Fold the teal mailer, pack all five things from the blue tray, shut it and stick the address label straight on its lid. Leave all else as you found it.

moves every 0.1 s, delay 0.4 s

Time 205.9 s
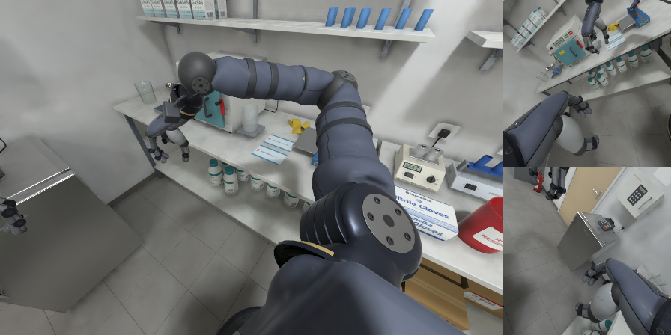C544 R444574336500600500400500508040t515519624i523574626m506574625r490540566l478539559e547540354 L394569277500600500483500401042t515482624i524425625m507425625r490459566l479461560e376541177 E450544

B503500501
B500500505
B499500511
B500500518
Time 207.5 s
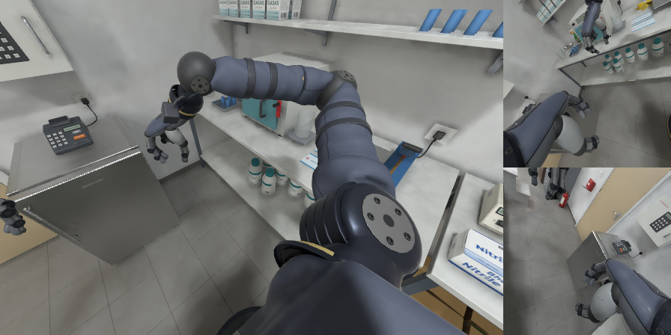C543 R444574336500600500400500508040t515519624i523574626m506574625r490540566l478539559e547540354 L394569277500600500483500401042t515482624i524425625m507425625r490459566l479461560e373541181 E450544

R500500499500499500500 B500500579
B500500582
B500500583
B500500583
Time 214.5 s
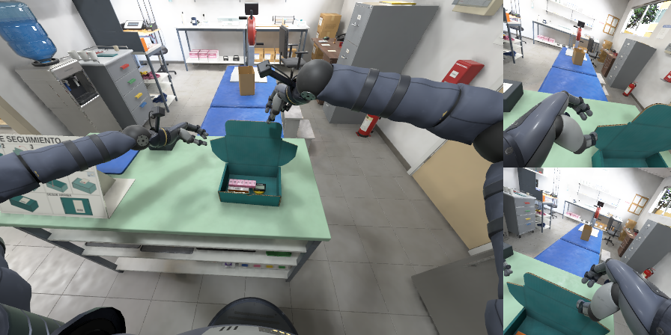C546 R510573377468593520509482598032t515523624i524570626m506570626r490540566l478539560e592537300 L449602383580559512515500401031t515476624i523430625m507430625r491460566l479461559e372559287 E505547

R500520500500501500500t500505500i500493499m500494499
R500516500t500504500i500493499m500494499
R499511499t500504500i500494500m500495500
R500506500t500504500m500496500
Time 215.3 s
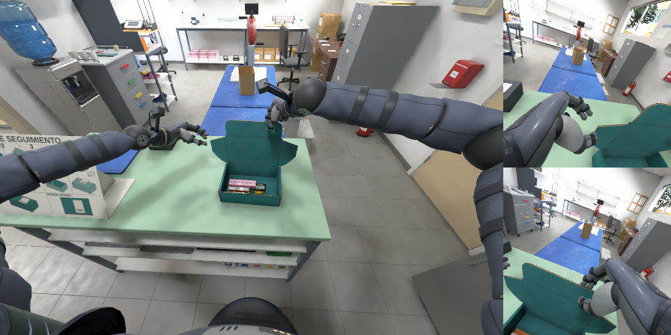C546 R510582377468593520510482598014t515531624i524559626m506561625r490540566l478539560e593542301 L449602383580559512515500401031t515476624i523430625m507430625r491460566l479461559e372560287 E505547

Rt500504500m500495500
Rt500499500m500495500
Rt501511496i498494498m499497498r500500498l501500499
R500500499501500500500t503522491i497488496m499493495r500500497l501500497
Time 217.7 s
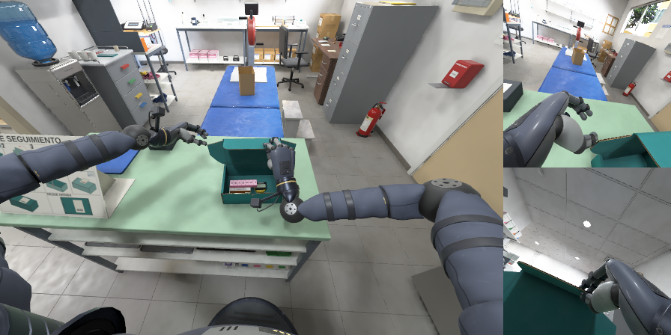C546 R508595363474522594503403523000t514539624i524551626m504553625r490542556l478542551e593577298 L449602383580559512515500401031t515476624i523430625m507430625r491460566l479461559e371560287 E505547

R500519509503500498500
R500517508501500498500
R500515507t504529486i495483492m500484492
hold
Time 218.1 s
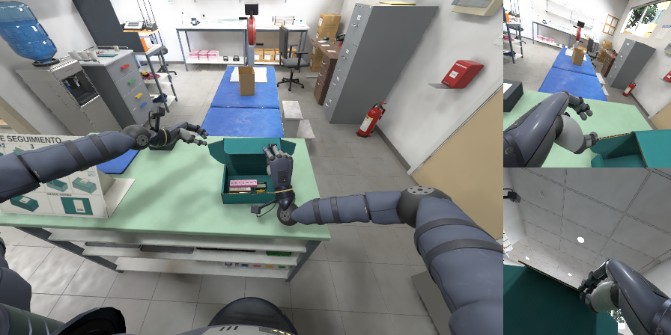C546 R508600365475502597502400503000t514538624i524551626m505555625r490543556l478542551e587584299 L449602383580559512515500401031t515476624i523430625m507430625r491460566l479461559e372560288 E505547

hold
hold
R500504501492494498500t502522491i494487495m496487495 L495501500
R502497500488488498500t500508498i498496499m498496499 L491501498
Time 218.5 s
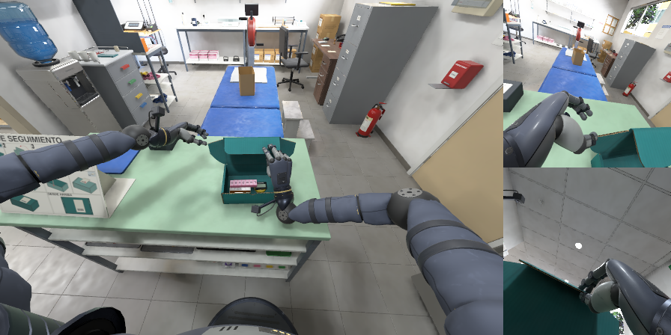C546 R509602367475496597501400496000t515539624i526552626m508556625r490543556l478542551e584586300 L449602384580559512515500401031t515476624i523430625m507430625r491460566l479461559e372560288 E505547

R503491499485491498500t500499500i500501500m501501500e524474497 L493501496500498500500
R502486497484497499500t500498500i501503500m502503500e520476497 L498501493500496500500
R501482496484500499500t500497500i501505501m502504500e518476497 L502500491500495500500
R500480495485500499500t500495500i501504500m501505500 L503500491500495500500e497495496
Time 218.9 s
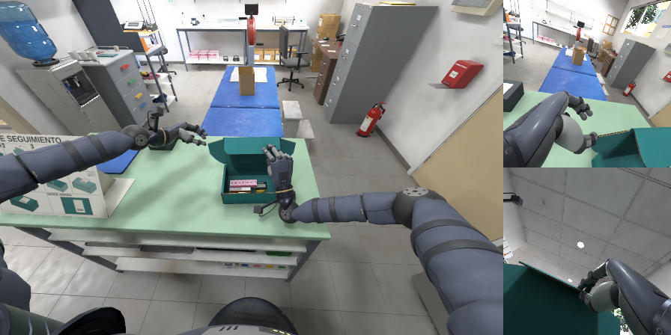C546 R509601366469500595501400501000t516539624i526552626m508556625r490543556l478542551e586585299 L448602383580559512515500401031t515476624i523430625m507430625r491460566l479461559e371560287 E505547

R500478490488500499500t500488500i500512498m499511500r500499504l500498504 L503500491500495500500
R500478484490500499500t499489500i498515497m499510500l500499503 L503500492500495500500
R501479479490500500500i497512498m498507500r500498506l501498506 L501500495
R502481477490501501500i497504500m498503500l500500503e512485494
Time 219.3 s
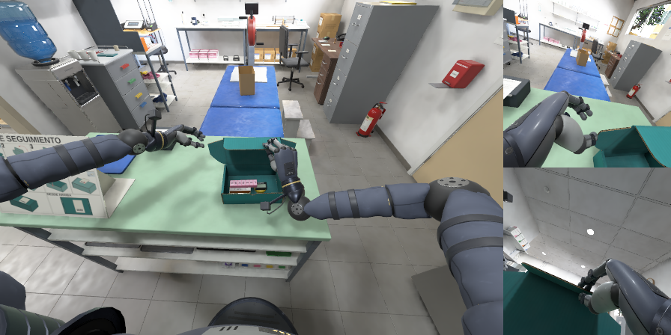C546 R509595364464521591500403523007t516536624i527558627m510559625r490543556l478542551e595575297 L447602379579559517521500402031t515476624i523430625m507430625r491460566l479461559e369558283 E505547

R510490487489503506500m498501500r500500502l500500503e510489494
R518500500486506511500t500499500r500500502l500500502
R524505506483507515500r500500502
R527506507482508517500r500499503
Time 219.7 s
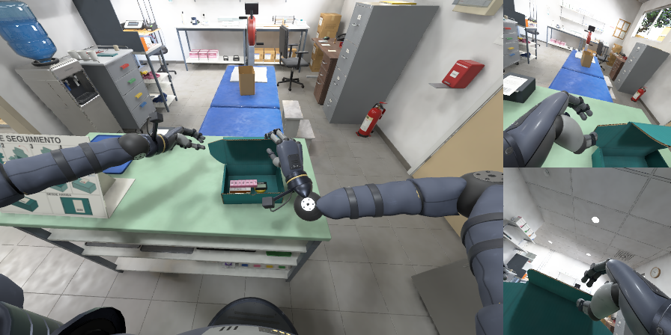C546 R509586356464536586500408539031t515525624i525571624m508570625r490541561l478540556e602567294 L448602377578559521526500403031t515476624i523430625m507430625r491460566l479461559e368559281 E505547

R527506506481509518500r500500502l501500501
R527506506481509517500r500500502e512494488
R527505506481509517500e513492487
R527505507481509517500l500499501e513493486
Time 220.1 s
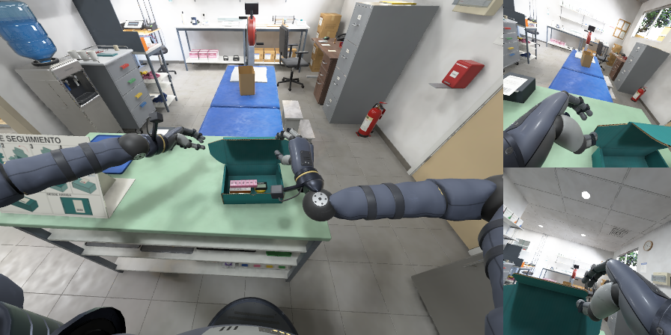C546 R518587355463549579519421558031t515524624i524570625m507570625r490540564l478540558e607565290 L448602377578559521526500403031t515476624i523430625m507430625r491460566l479461559e368559281 E505547

R527506507481509517500e513491486
R529506508481508517500
R530507509480507517500
R529509512481503516500
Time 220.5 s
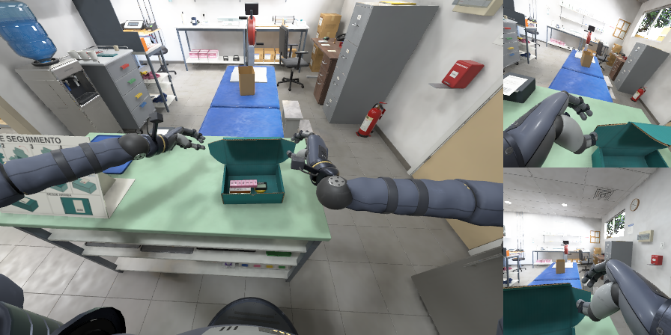C546 R529590358459560569546449572031t515524624i524570625m507570625r490540566l479540559e613563285 L448602377578559521526500403031t515476624i523430625m507430625r491460566l479461559e368559281 E505547

R525510520486492513500
R521511526492482510500
R516509526498479506500e505489493
R510508523501479504500e499483505
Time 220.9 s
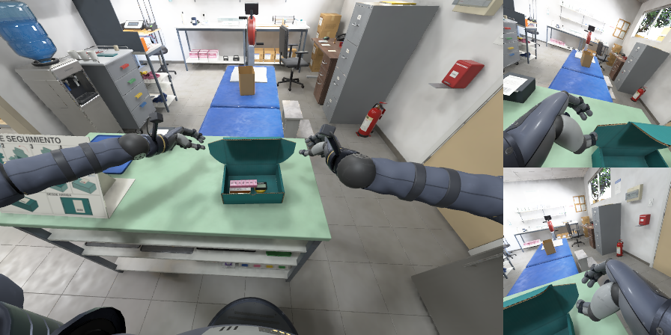C546 R542593361449566555563486576031t515524624i524570625m507570625r490540566l479539560e619560277 L448602377578559521526500403031t515476624i523430625m507430625r491460566l479461559e368559281 E505547

R506507519501481503500e492474512 Le500499500
R502505515502487502500e490471514
R500502513502493501500e492488511
R499503510501494500500e498520505
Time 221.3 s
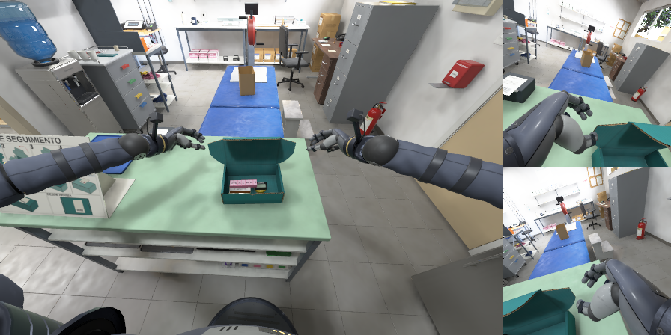C546 R549597371429563532543502590031t515524624i524570625m507570625r490540566l479539560e623556271 L448602377578559521526500403031t515476624i523430625m507430625r491460566l479461559e368559281 E505547

R501505508501493500500e500537501
R502505507501493501500
R493505505501497501500
R481506502500502501500
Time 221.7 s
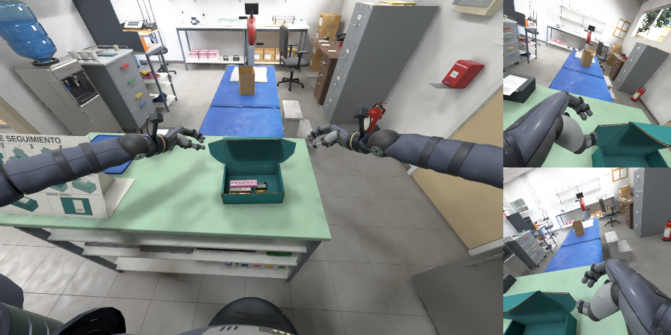C546 R549599377423560521526500597031t515524624i524570625m507570625r490540566l479539560e620547277 L448602377578559521526500403031t515476624i523430625m507430625r491460566l479461559e368559281 E505547

R481504499500503500500
R491501499
hold
hold
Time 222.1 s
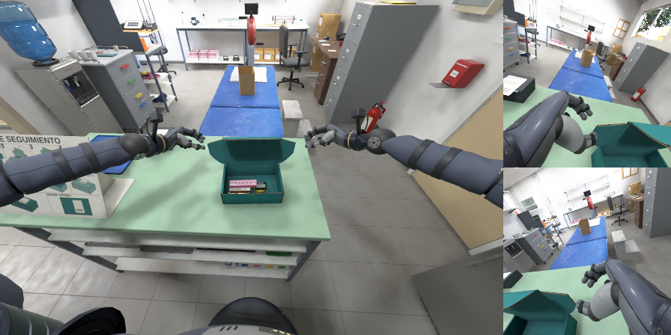C546 R547601379421559516520500598031t515524624i524570625m507570625r490540566l479539560e618558278 L448602377578559521526500403031t515476624i523430625m507430625r491460566l479461559e367559281 E505547

hold
L500500500
hold
R498500500
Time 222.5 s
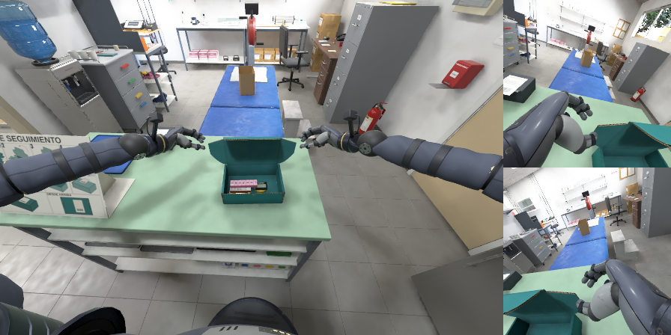C546 R544602379421559518522500598031t515524624i524570625m507570625r490540566l479539560e617555281 L448602377578559521526500403031t515476624i523430625m507430625r491460566l479461559e368559281 E505547

hold
hold
hold
R498500499m500499500 L501500500m500501500
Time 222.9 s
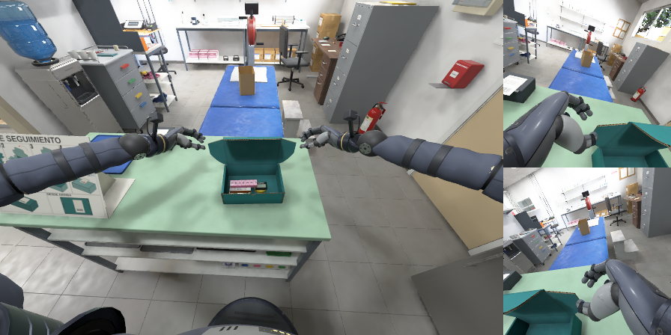C546 R544602379421559518522500598031t515524624i524570625m507570625r490540566l479539560e617555281 L448602377578559521526500403031t515476624i523430625m507430625r491460566l479461559e368559281 E505547

R490503499t500505500i500496500m500495500 L507503500t500495500i500505500m500505500
R483506498500500501500 L515505499500499499500
R481506499i500496500m500495500 L518507500i500505500m500505500
R483505500t500504500i500496500m500495500 L518506501t500497500i500505500m500505500
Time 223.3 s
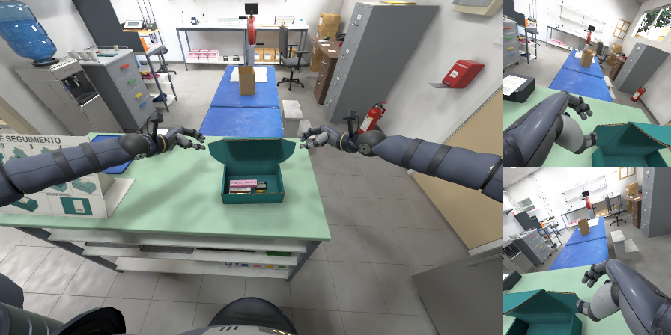C546 R543602379421559518522500598031t515524624i524570625m507570625r490540566l479539560e617555281 L448602377578559521526500403031t515476624i523430625m507430625r491460566l479461559e368559281 E505547

R486504500t500504500i500496500m500495500 L514504500t500497500i500505500m500505500
R491503500i500496500m500495500 L509503499t500497500i500505500m500505500
Rt500504500i500496500m500495500 Lt500496500i500505500m500505500
Rt500504500i500496500m500495500 L501500500t500496500i500505500m500505500
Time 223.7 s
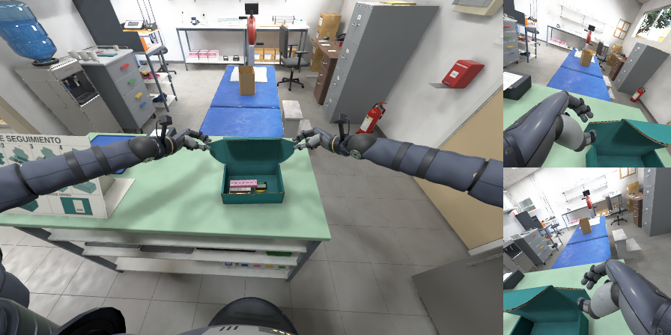C546 R536604379421558518522500598022t515529624i524566625m507564625r490540566l479539560e615558283 L454604377578558522527500404020t515471624i523436625m507436625r491460566l479461559e370562284 E505547

R500500499t500504500i500496500m500495500 Lt500496500i500505500m500505500
Rt500504500i500495500m500495500 Lt500496500i500506500m500505500
Rt500504500i500495500m500494500 Lt500496500i500505500m500505500
Rt500504500i500495500m500500499 Lt500498500m500501499
